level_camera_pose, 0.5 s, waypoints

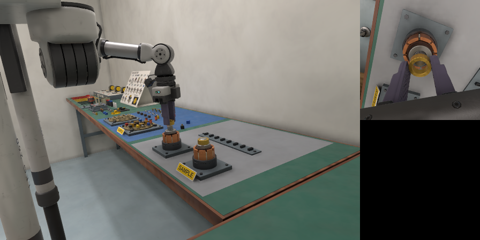R -53 191 830, 0 100 0, 44 0 90, 31. Base. Camera 305, -2 23 97, 100 8 0
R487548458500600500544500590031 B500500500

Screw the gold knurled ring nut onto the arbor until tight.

R487549458500600500544500590000
